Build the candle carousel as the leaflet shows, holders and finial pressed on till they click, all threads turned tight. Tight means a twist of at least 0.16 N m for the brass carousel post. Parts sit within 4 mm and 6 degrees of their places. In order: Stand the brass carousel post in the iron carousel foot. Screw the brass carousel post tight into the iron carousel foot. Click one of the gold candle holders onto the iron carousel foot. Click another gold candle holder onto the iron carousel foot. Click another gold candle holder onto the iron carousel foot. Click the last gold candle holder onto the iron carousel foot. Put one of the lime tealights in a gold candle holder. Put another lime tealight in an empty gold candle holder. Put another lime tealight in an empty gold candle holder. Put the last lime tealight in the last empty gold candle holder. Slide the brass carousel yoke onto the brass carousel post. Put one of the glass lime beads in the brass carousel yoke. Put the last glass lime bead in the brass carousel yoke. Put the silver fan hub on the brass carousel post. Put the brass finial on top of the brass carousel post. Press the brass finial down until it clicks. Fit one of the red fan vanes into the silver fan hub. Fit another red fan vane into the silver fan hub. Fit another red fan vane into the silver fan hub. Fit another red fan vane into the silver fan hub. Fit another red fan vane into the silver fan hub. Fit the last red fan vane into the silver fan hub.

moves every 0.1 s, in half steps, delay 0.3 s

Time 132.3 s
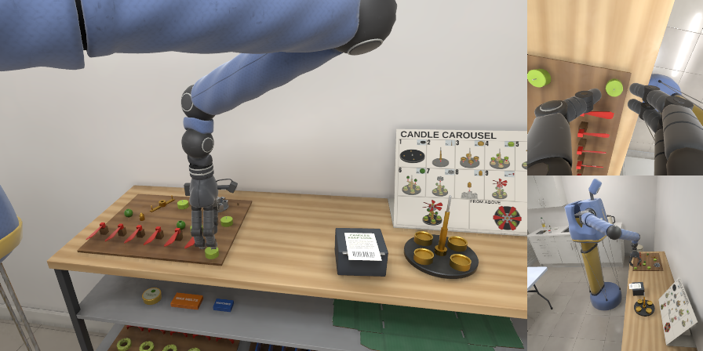C524 R456641465501600500492500400046t500465677i515533678m485534679e534504411

hold
R497498499
R498504501
R497516502
R494528501
R494538501
R497538502
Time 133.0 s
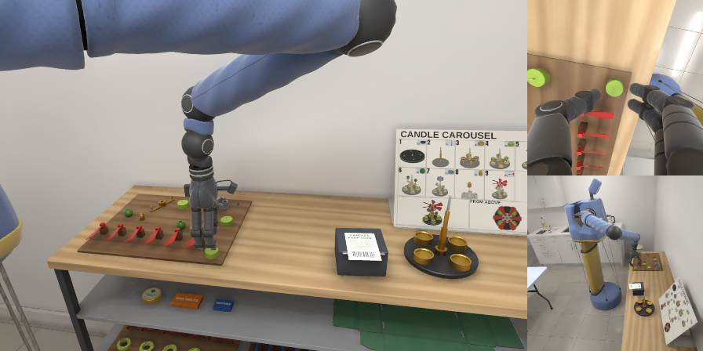C524 R456642465500600500492500400046t500465677i515533678m485534679e534505411

R498530501
R496520497
hold
R497500499m500500499
hold
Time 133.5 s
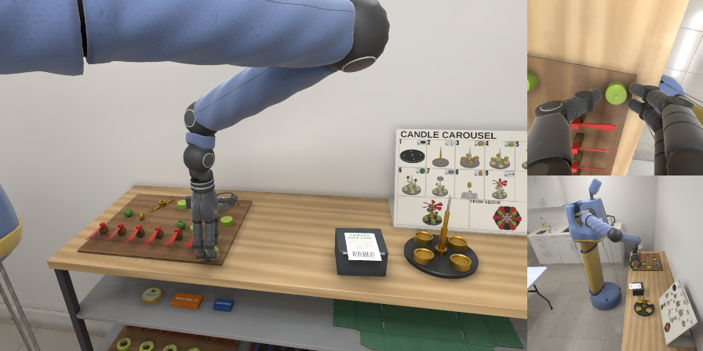C524 R456651466500600499492499400046t500465677i515533678m485534679e532512412

hold
Rt500505500i500496500m500495500
hold
Rt500505500m500501500
Rt500505500i500496501
Rt500505500i500496501
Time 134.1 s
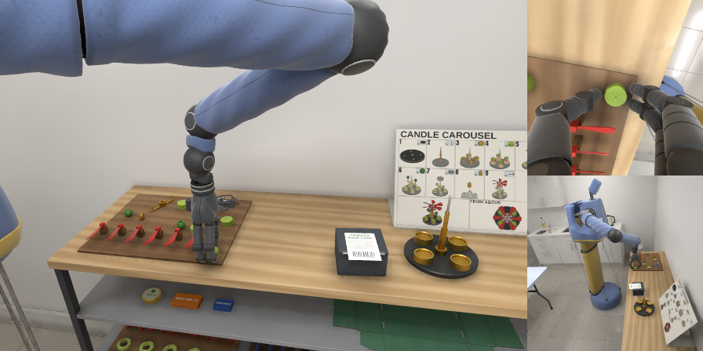C524 R456652466500600500492500400043t500467677i515531678m485534679e532512412

Rt500506500i500495500m500499500
Rt500506500i500495500
Rt500506500i500494500
Rt500502500i500499500m500499500
Rt500506498i500495499m500495499
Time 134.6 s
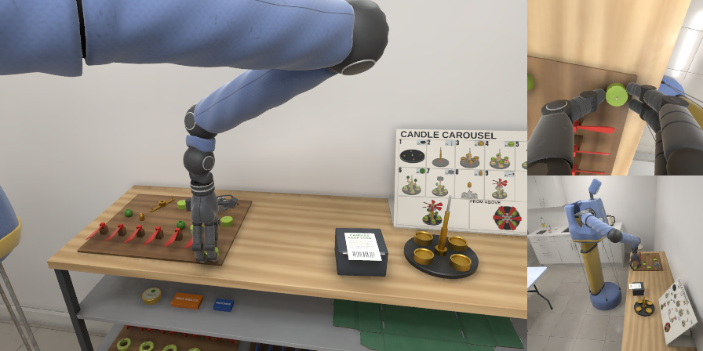C524 R455652466500600500492500400035t500474677i515527678m485534678e532512412

Rt500510496i500492497m500492498
Rt500512496i500490497m500490498
R498494501
R498478501i500489497m500492498
R505454497t500506498i500490497m500499500
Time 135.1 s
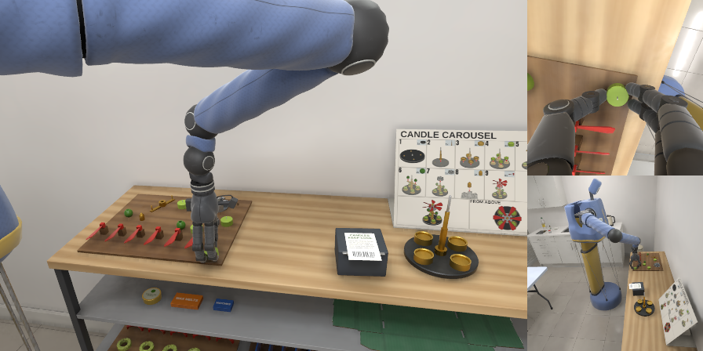C524 R455652466500600500492500400030t500477676i515526678m485531677e532512412

R522430495e523452471
R548428487e533442452
R583442484t500507498m500498500
R606458480m500499500
R617464481
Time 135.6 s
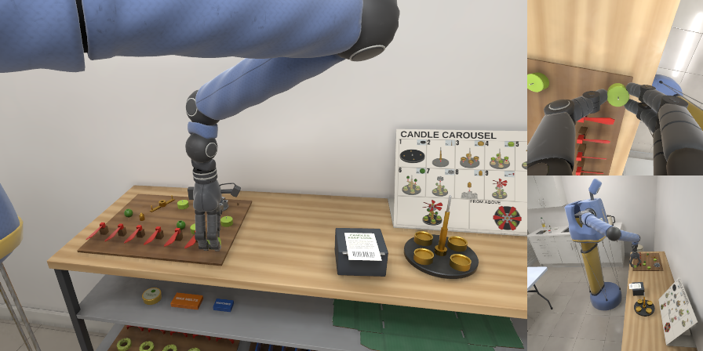C524 R462639465500600500492500400028t500477676i515527678m485527677e537502406

R616464482e538470408
R613466481500498500500e529472416
R613464481e526472415
R612464479t500508497i500489497m500498499
R615464480t500507498i500490498m500499500
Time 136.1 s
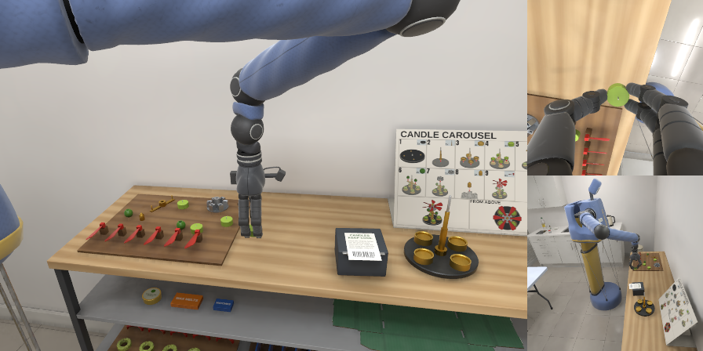C524 R493630460500600500493500400028t500477676i515527678m485527677e548493381

R615466480
R616466479499500498500e510486440
R613466481t500508497i500489497m500498499e508482448
R615464480t500506498i500490497e504482454
R612464479t500508497i500489496
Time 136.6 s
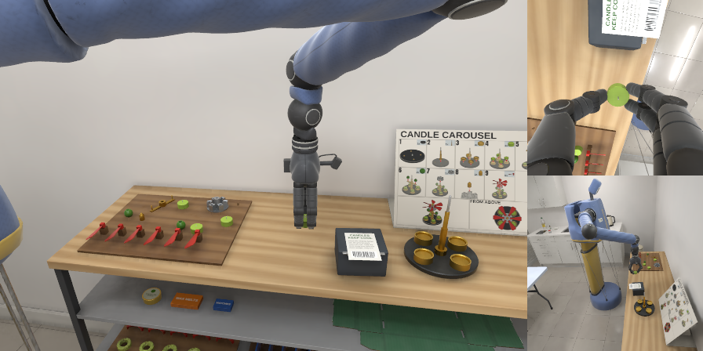C524 R525621455499600500493500400028t500477676i515527679m485527677e552488360

R615462480t500506498i500490497m500499500
R615464480499498498500
R612466479t500508497i500489497m500498499
R610464480i500490497e500488496
R612464484i500489497e499486503
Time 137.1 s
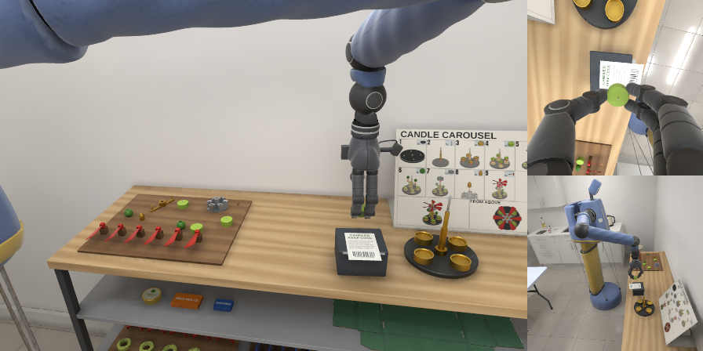C524 R558612450499600500494500400028t500477676i515527678m485527677e554485349

R612464488t500509497i500488497m500497500e498488517
R611464498t500510496i500487496m500497499
R612462516m500496499
R610468533t500510497
R600476552
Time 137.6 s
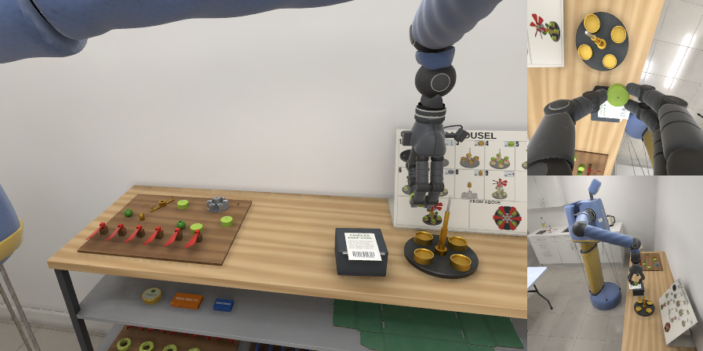C524 R590603446499600500494500400027t500477676i515527678m485527677e553481349

R585500558
R563542552
R546578538500498496500
R528596526
R512602514
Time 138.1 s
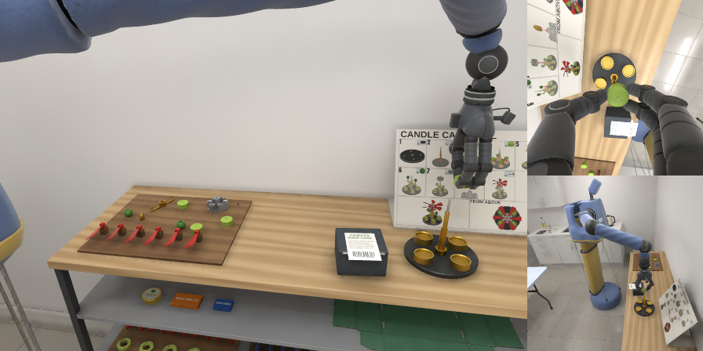C524 R617603459498600500494500400027t500477676i515527678m485526677e548485378

R504602507
R499594503
R495580503
R494560501
R493540499
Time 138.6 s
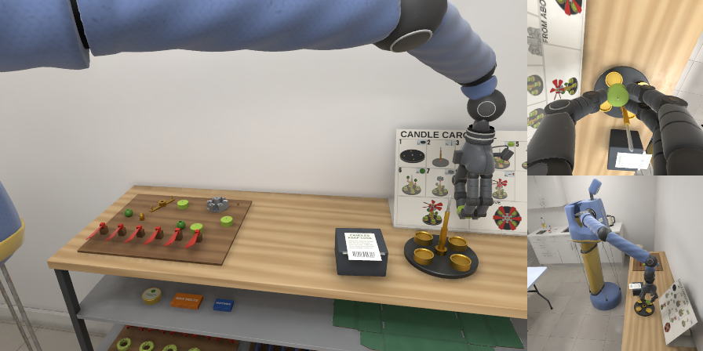C524 R622630463499600500495500400027t500477676i515527678m485526677e543504394

R492524498t500508498m500498500
Rt500507498i500489497m500499500
hold
hold
hold
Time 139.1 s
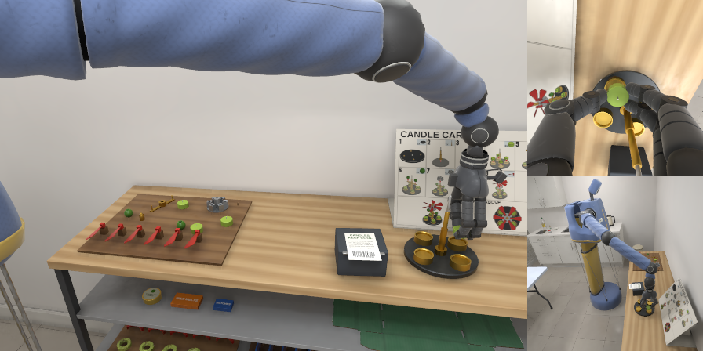C524 R622641464500600500495500400027t500477677i515527678m485527677e540512398

hold
hold
R492496493
R489496492
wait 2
R494498497
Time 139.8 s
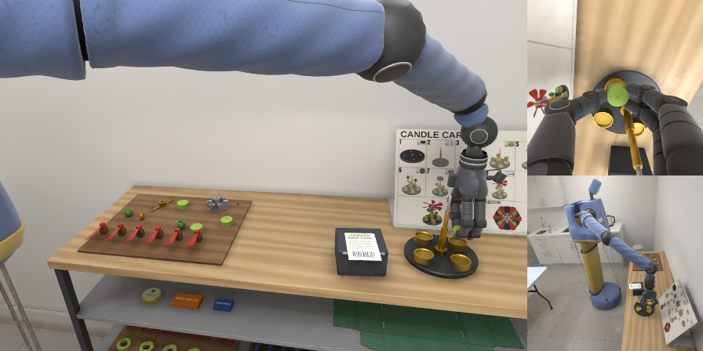C524 R622641463500600500495500400027t500477677i515527678m485527677e541511396

R495508498
R496518500
R496522500
R493518499
R494508497
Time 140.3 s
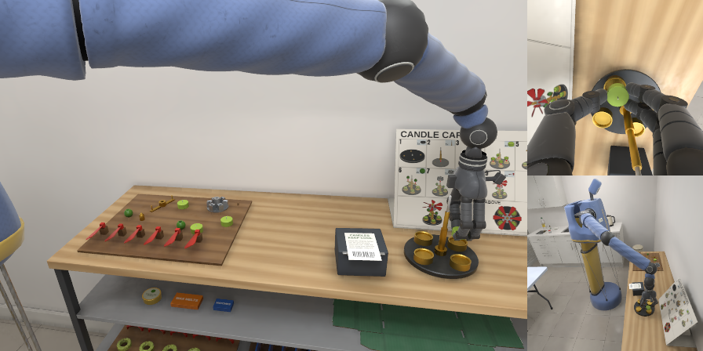C524 R622642464500600500495500400027t500477677i515527678m485527677e539514399

Ri500491498
Ri500489497
hold
Rt500506498i500492498
Rt500502500i500497500m500499500
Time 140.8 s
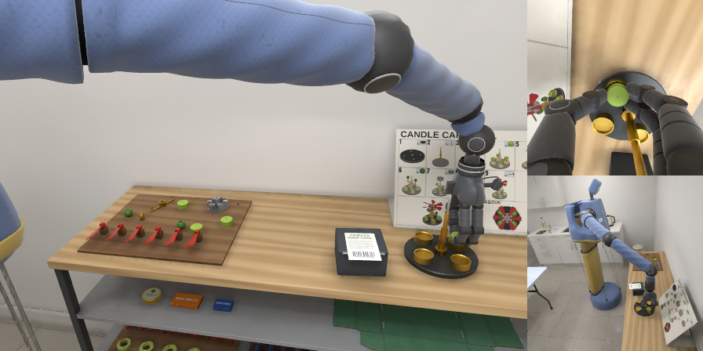C524 R622646464500600500495500400027t500477677i515526678m485527677e538517401

Rt500499500i500501500m500501500
Rt500498500i500502500m500503500
Rt500497499i500504500m500504500
Rt500496499i500505500m500505500
Rt500490500i500509501m500506501
Rt500492500i500510501m500503501
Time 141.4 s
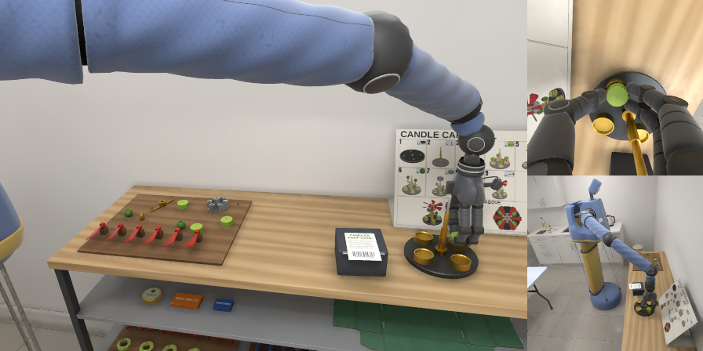C524 R622646464500600500495500400031t500474677i515527678m485528677e538517401

Rt500495500i500503500
Ri500499500
R493492495
R493480495
R493462495
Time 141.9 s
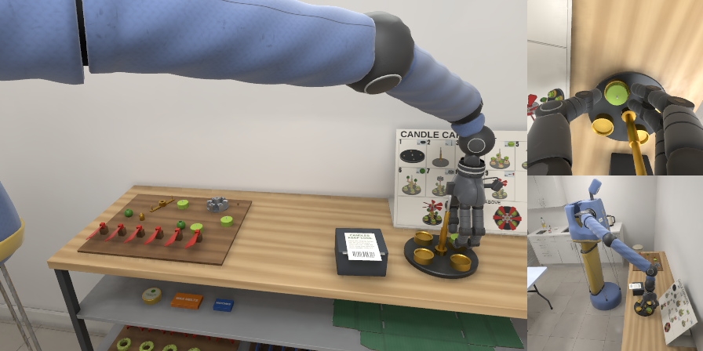C524 R622646464500600500495500400047t500465676i515536678m485534678e538517401

R493434495
R493408495
R490388499
R489380501
R486378508498502501500
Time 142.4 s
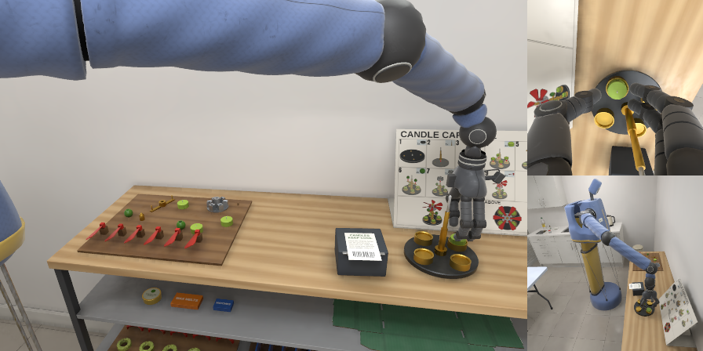C524 R622636464500600500495500400046t500465676i515534678m485533678e543506394

R479380516499504503500
R469388531499504503500
R459404546498506501500
R439444568498508501500e473480563
R422488582498510501500
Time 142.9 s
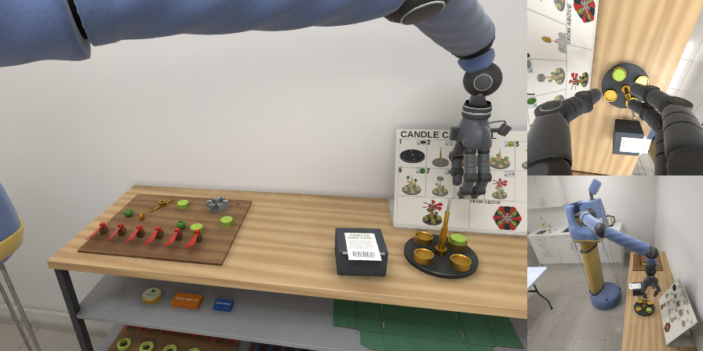C524 R619604468501600501493501400046t500465676i515534678m485533678e545486388

R407516576498510501500
R397524562500512500500
R389524543501512502500
R385520527501510502500
R380522519501510502500
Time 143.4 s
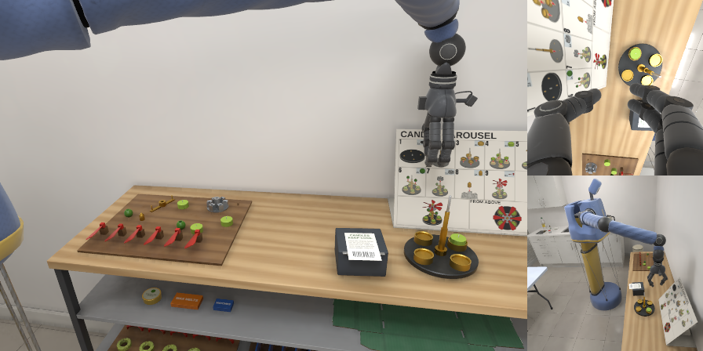C524 R600598487500600500485500401046t500465676i515534678m485533678e542483396

R381524516501510502500e503514496
R380524514501510502500e498514505
R380524514501510502500
R381524513501510502500
R380524514499510503500
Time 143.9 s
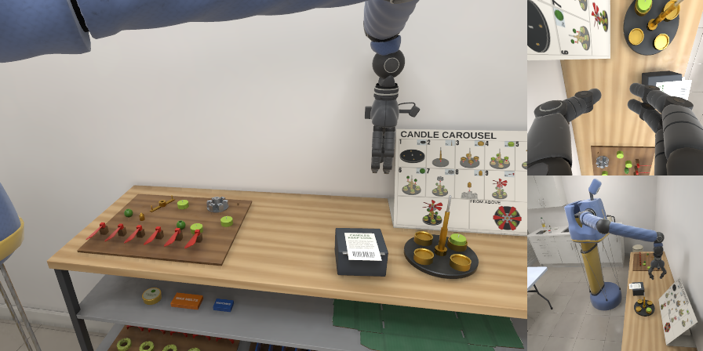C524 R568605494501600500475500403046t500465676i515534678m485533678e544485392

R380524514499510503500
R380524514501510502500e489520529
R381526511500510500500
R380524514500510500500
R377528513501510502500
